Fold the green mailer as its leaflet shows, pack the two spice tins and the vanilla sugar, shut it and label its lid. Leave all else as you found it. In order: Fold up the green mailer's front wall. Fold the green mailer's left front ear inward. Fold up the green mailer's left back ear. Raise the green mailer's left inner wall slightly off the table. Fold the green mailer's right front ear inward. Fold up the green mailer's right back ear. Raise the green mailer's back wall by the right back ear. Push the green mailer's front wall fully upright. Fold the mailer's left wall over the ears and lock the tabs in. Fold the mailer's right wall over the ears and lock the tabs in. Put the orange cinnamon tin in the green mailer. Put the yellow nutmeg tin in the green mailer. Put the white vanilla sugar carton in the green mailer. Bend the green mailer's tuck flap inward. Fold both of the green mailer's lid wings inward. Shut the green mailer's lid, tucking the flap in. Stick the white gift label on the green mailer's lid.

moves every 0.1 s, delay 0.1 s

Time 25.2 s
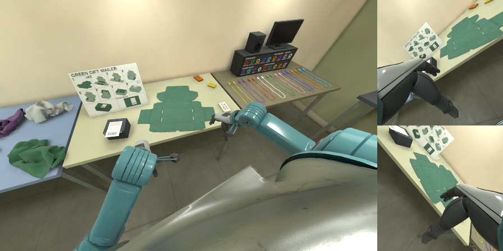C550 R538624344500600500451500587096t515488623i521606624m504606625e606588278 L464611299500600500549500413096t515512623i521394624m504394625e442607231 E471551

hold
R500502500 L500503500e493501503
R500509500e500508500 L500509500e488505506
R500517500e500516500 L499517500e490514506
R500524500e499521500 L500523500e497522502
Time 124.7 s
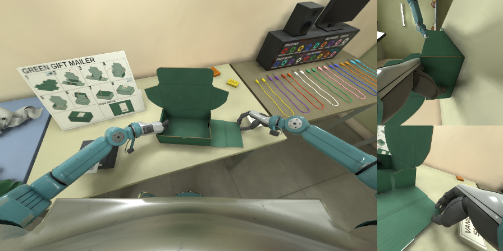C557 R567635337450587500471483594018t515530624i521563625m504563625e622576250 L467632337519567572403526501004t513461623i521444624m504441625e394593247 E500557

hold
hold
hold
R492499500 L504500499500501506500
R484499500e499498506 L507501499500501513500
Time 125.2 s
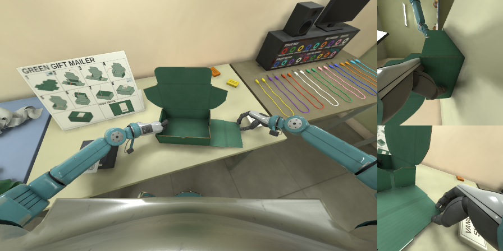C557 R567635337450587500471483594018t515530624i521563625m504563625e622576250 L467632337520566572404527501004t513461623i521444624m504441626e394593247 E500557

R486499501 L507501500501500517500
R493499501 L504501501501499518500
R486497500 L503502500501499518500
R475493500501499500500 L503503500501499518500
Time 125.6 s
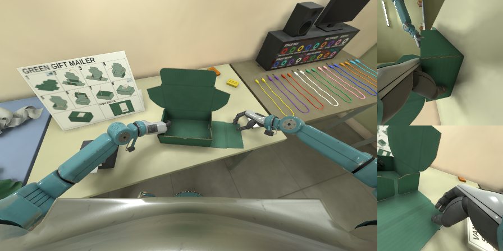C557 R562635337450587500471483594018t515530624i521563625m504563625e622576252 L469633337505569572400506501004t513461623i521444624m504442625e398596249 E500557

R472485500502496500500 L503504500500499518500
R477477501504493500500 L502505500500499517500
R481476501506489500500 L501509500500500513500
R482478501508486500500t500499500i500502501m500502501 L500513500499500508500
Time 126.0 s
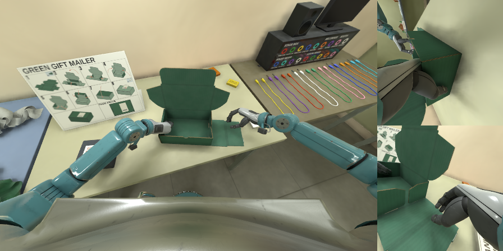C557 R552629337450587500466480592018t515530624i521563625m504563625e621576255 L469633337487567573402481500004t515462624i521443624m504444624e405599252 E500557

R483482501508486500500 L499513500t501474488m501507497
R484486501508486500500t500497500i500503500m500503500 Lt503473487
R487491501508485501500
R489494502508485502500
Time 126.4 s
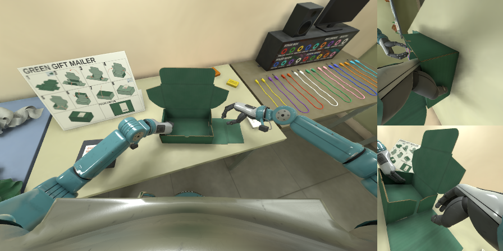C557 R545621337451587501449470580022t515529625i521565626m504565626e619576258 L470633338485566573403476501004t515462624i520443624m504445624e406599253 E500557

R490495502508486503500t500498500i500502500m500502500
R491496502508487503500
R494498501505492502500
R498500501502497500500
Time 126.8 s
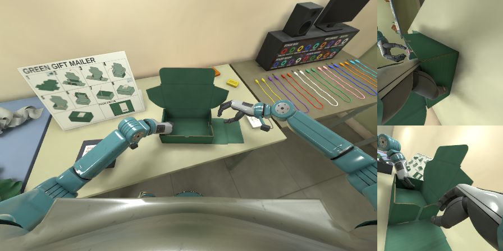C557 R541618337447585500435459564026t515526624i521568625m504568625e615580261 L470633338485566573403476501004t515462624i520443624m505445624e406599253 E500557

R500500501
R500500501500500500500
hold
hold
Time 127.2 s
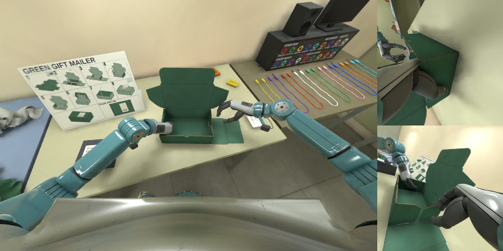C557 R540618337447585501433458561027t515526624i521568625m504568625e614581261 L470633338485566573403476501004t515462624i520443624m505445624e406599253 E500557

R513497501496506498500t501501500i500499500m500499500 L499508501498500496500t501486495i500507498m500503499
R525492500492513497500t501502500i500497500m500497500 L498503501498501489500t500499500i500501500m500501500
R532488499491516496500t501505499i500498499m500499499 L498501501499500485500t500501500i500499500m500499500
R532488498491516497500t500502500i500498500m500498500 L498499501500500484500t500501500i500498500m500498500
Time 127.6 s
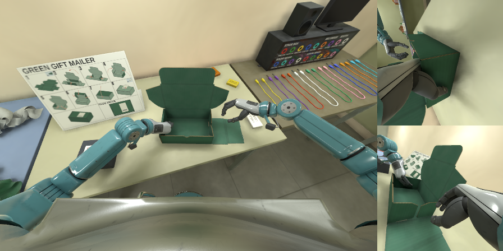C557 R547616337450586501440464572024t515527624i521566625m504566625e618577259 L470633337492569572401487503006t515464624i520443624m505444624e403598252 E500557

R537492498491517498500t500503500i500499500e521471488 L497499501500500483500t500501499i500497500m500497500
R543497498491517499500t500507498i500495499m500497499 L497498501500500484500t501500500i501498501m500498501
R549501499491516501500t500499500i499500500m501500500 L498499501500500490500i501500502m500498501
R550507499491515502500t500505499i500497500m500498500 L499500500500500496500t500501501
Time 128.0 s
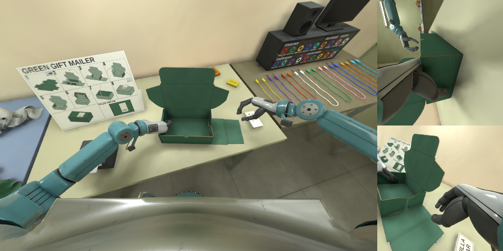C557 R563613336452588501458476588016t515533623i521563625m504564625e627565252 L469632337508569572400509502011t515466624i521440625m505441625e398595249 E500557

R539522500494511502500t500497501i500501501m500499501 L500500500i500504500
R523536500496506501500t500502500i500499500m500499500 L500500500500500499500i500506500
R507546500t500497501i500501500 L499501500500501497500i500506500
R498545500500501500500 L497501500500501494500i500506500
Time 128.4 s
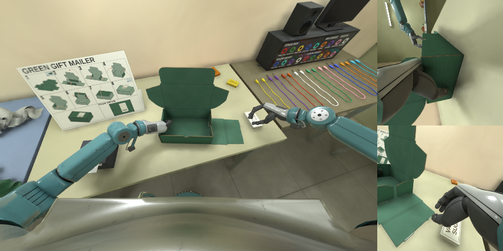C557 R577623336450587501471483594016t515532624i521563625m504563625e629564248 L469632337510569572401512502011t515467625i521444626m505440625e397594249 E500557

R496530500 L496500500500500492500t501488497i499507497m500503499
L497500500500500492500t503477491i499513493m500507497
R500501500500500499500 L497501500499500492500t504469486i498517490m500510495
L497500501500500492500i498518491m500508496
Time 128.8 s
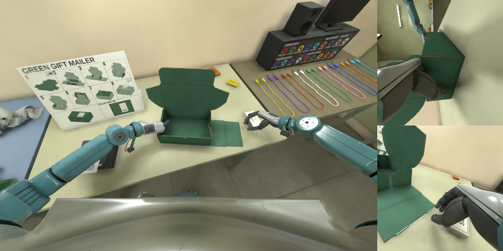C557 R576633336450586501472482594018t515530624i521564625m504563625e625572248 L468632337517567572402522503005t515464624i522446625m504442625e394592250 E500557

L498500501500500495500t504472488m500509496
hold
L500500500m500510496
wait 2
R498501493500503500500 L499501499500500497500
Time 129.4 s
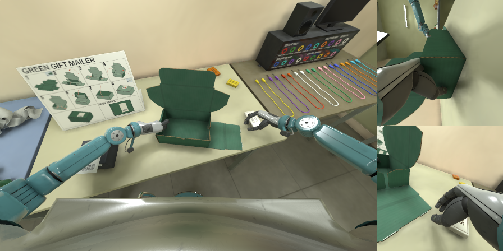C557 R576633336450587501472483594018t515530624i521564625m504563625e625572248 L468632337521567572404528502004t514463624i524447625m504441625e392590250 E500557

R496502485500506500500 L498502500500500495500t506472487m501511495
R495503480500507500500 L497502500499500494500
R494502481500506500500 L498502500499501493500
R496502489 L498503500499501493500
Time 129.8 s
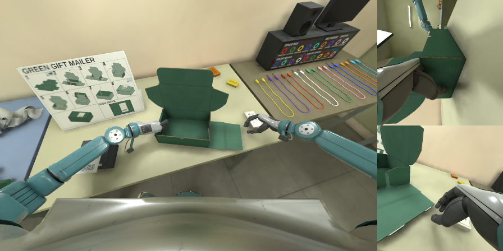C557 R575634331451587504478483596018t515530624i521564625m504563625e628568245 L467632338524566571406533502004t514463624i524447625m505441625e392591249 E500557

R498501496 L498503500500500493500t507473488i495518491
L498503500500500493500
L498503500499500493500
hold
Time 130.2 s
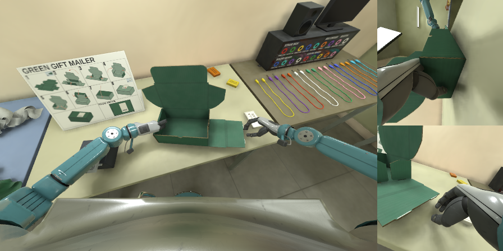C557 R574634328451587506481483597018t515530624i521564625m504563625e629566244 L466632338531564570409542502004t514463624i523447625m505441625e396595245 E500557

Lt508472487
hold
R500500500
hold
R494500500e501497504
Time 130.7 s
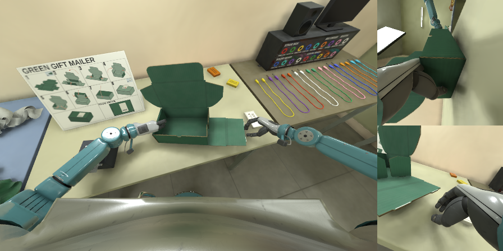C557 R574634328451587506481483597018t515530624i521564625m504563625e629566244 L466632338533563570411545502004t514463624i523447625m505441625e397596245 E500557

R484501500e500497508 Lt509473487m500512494
R476501500
R472501500
R478501500 L502502500501500504500e495495505
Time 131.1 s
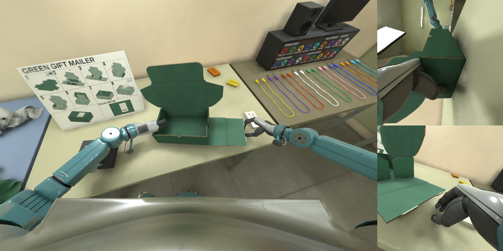C557 R568634328451587506481483597018t515530624i521564625m504563625e629566246 L466632338533563570411545502004t514463624i523447625m505441625e397596245 E500557

R489501500 L506502499502500511500
R497500502500499500500 L508502499502500517500
R500500505500497500500 L508502498501500517500
R502500508500495500500e501491514 L508501498501500515500t509472487
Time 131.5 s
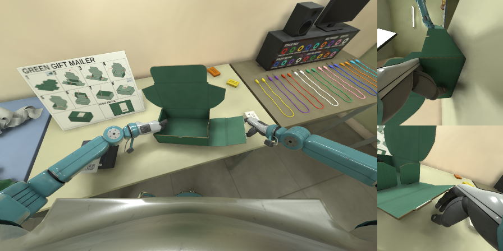C557 R562635328451587505480483597018t515530624i521564625m504563625e627569247 L467632338524566571405532503004t514463624i523447625m505442624e391590251 E500557

R502500510500494500500e499493517 L508502498501500516500
R502499510500494500500e498496513 L506503499500500518500m500508496
R501500506i500499501 L504503500500499520500
R498500503 L504504500500499520500
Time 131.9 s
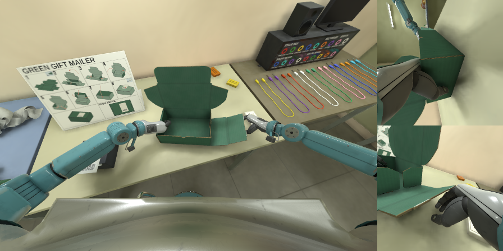C557 R563634331450587502473483595018t515530624i521564625m504563625e627567252 L469632337509569572401509503004t517464624i523447625m505445623e393591253 E500557

R487497504 L503505500500499520500
R475492507501499500500 L502506500500499519500m500505498
R473485509502496500500 L500510500500498515500
R476479508504493499500 L499514500500498510500
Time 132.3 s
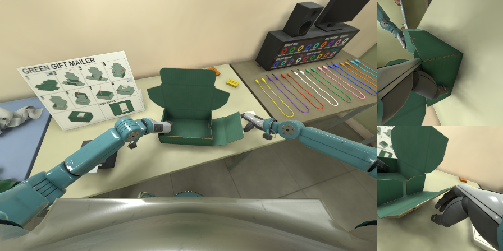C557 R558633333450586501472482594018t515530624i521563626m504563625e625568255 L470632338491568573402483503004t518465624i523446625m505446622e400595256 E500557

R480476505506489499500i501501499 L499514500t500471487i497518492m500503499
R482478503507487500500t500499500i501502499m500501500
R483482502508486500500i501503499 L498513501499498503500
R484486501508485500500t500497500i500504500m500503500
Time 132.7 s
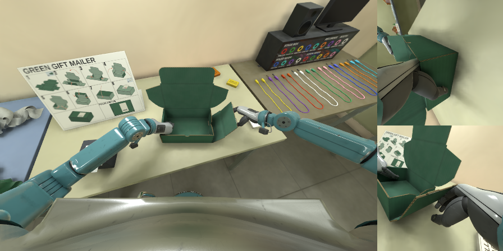C557 R549624336450587501459475588018t515530624i521563625m504564625e624568259 L470634337486567573403476503004t514464624i516446625m505447623e402595257 E500557

R487490502509485501500i500504500
R489493502509485502500t500497500i500505500m500503500
R490495501509485502500t500497500i500505500m500503500
R490496502508487502500t500498500
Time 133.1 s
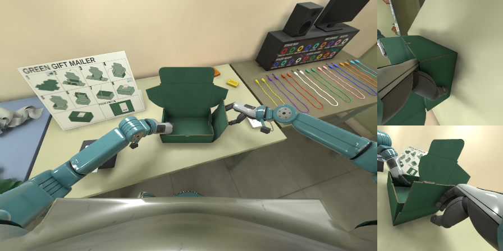C557 R543619336449586501442465573025t515527625i521567625m504567625e621571261 L470634337486567573403476503004t514464624i516445625m505447623e402595257 E500557

R494498502505492501500
Ri500502501
R500501501500499500500
hold
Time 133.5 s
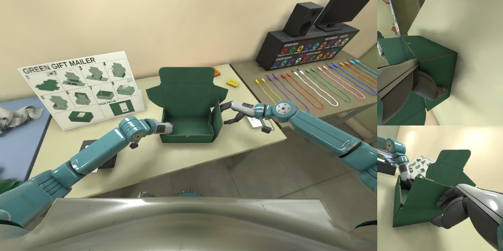C557 R541618336447585501434458563029t515525624i521570625m504569625e619575262 L470634337486567573403476503004t514464624i516445625m505447623e402595257 E500557

hold
R497501502503494501500t500498500i500502500m500501500
R493500503507487501500t500497500i500503500m500503500
R491499503509484502500t500497500i500503500e487509511 L499510502
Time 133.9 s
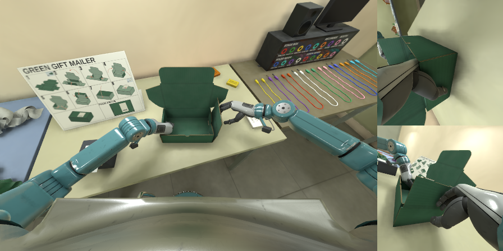C557 R540618336447585501432457560030t515525624i521570626m504569625e618576262 L470634338486567573403476503004t514464624i516445625m505447623e402595257 E500557

R491498503510484502500t500497500i500504500
R491499503510484502500t500497500i500504500m500502500
R490500504510484502500i500505500m500502500
R489501504510485502500t500497500i500506500m500503500
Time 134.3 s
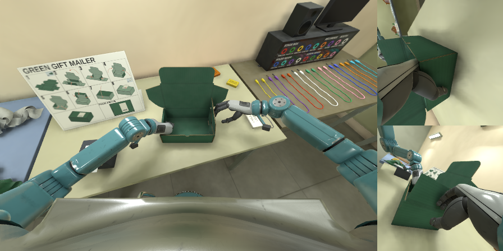C557 R537617336444583500423448536036t515521624i521573625m504572625e612580267 L470633337486567573403476503004t514464624i516445625m505447623e402595257 E500557

R486501504510485501500
R482503504510484500500t500497500i501510501m500503500
R479506504510486499500t500499500
R483510503511493495500i501510502
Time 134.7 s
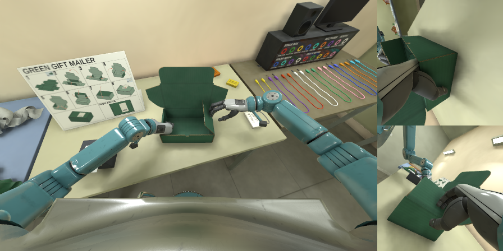C557 R532617338443582500419443510040t515519624i521572624m504574625e604582274 L470634338486567573403476503004t514464624i516445625m505447623e402595257 E500557

R489512501512501491500t501501500i500501501m500499501
R494513499512506489500t501505500i500496500m500500501
R496513498513508489500t501510498i500491498m500499500
R498512498514507489500t501518496i499487498m500496499e516496488
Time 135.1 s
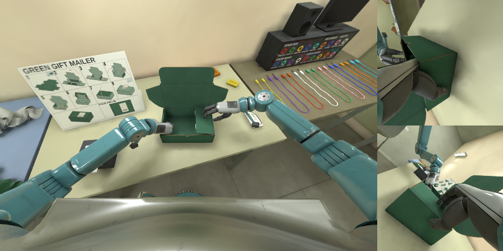C557 R527621338451586513413451499042t515520624i521578626m504574625e603583274 L470634338486567573403476503004t514464624i516445625m505447623e402596257 E500557

R500511498514507489500t501516496i499488498m500495499
R500511499514506490500t501506499i500493499m500498500
R499512499514505490500t501498501i500498500m500501501
R499514499514505490500
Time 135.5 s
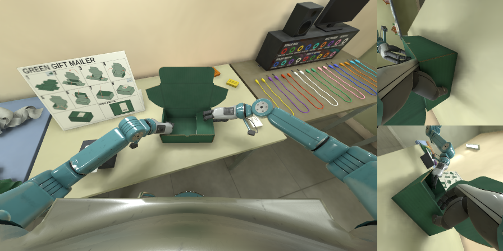C557 R527624338467587535406465499026t515530622i521572625m504570624e609581269 L470633338486567573403476503004t514464624i516445625m505447623e402595258 E500557

R500515499515505490500
R501514499515504490500
R502513498515503490500t500501500
R502513499516503491500t500504500i500495500m500498500
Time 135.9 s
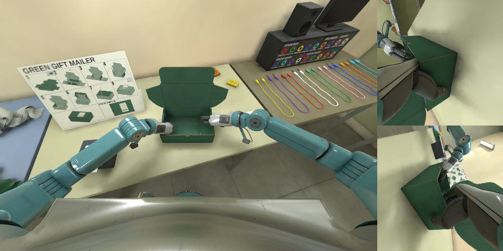C557 R527628338481581555402478499030t516528623i520573625m504572625e611582266 L470633337486567573403476503004t514464624i516445625m505447623e402595257 E500557

R502512500515503491500t500505499i500494499m500497499
R503508502509502494500t500506499i500493499m500497499
R503503503t500506499i500493499m500497500
R503501504t500505499m500497500
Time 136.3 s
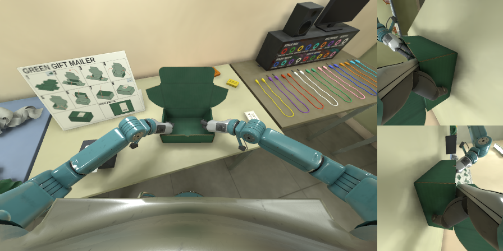C557 R528631338491570571401489499023t516532623i520570625m504569624e609588259 L470633337486567573403476503004t514464624i516445625m505447623e402595257 E500557

Rt500506499i500492499m500496500
Rt500507498i500490498m500496499
Rt501509498i500490498m500495499
Rt501510497i500489497
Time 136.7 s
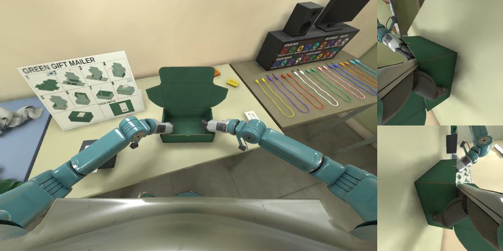C557 R528631338491570571401489499019t516534623i521569625m504567625e609587259 L470633338485567573403476503004t514464624i516445625m505447623e402596257 E500557

Rt501511496i500488497m500495498
Rt501513496i500487497m500494498
Rt501514496
Rt501514495i500487496
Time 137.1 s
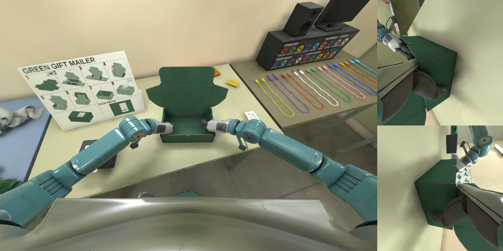C557 R528631338491570571401489499017t516535623i521568625m504566625e609587259 L470633338485567573403476503004t514464624i516445625m505447623e402596257 E500557

Rt500507497i500493498m500497499
Rt500500499i499500500m500500499
Rt500499500i500501500m500501500
Rt500499500i500501500m500501500
Rt500505499i500493499m500498500
Rt501516495i500486496m500494498
Rt502524491i499480494m500490497
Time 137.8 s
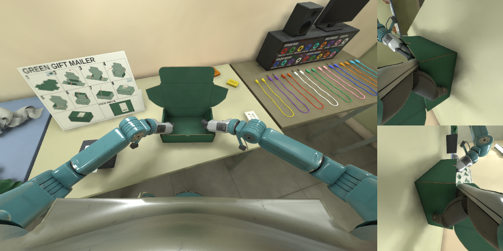C557 R528631338492570571401489499020t516534623i521569625m504568625e609587259 L470633338485567573403476503004t514464624i516445625m505447623e402596257 E500557

hold
hold
hold
Rt501512496i500491498m500496499
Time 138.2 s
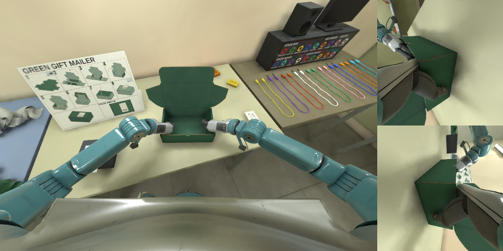C557 R528631338492570571401489499016t515536623i520568625m504566624e609587259 L470633338485567573403476503004t514464624i516445625m505447623e402596257 E500557

Rt500500499i501500500m501500500
Rt501505499i501495499m500498500
Rt502516495i500487497m500494498
Rt503525490i499480494m500490497
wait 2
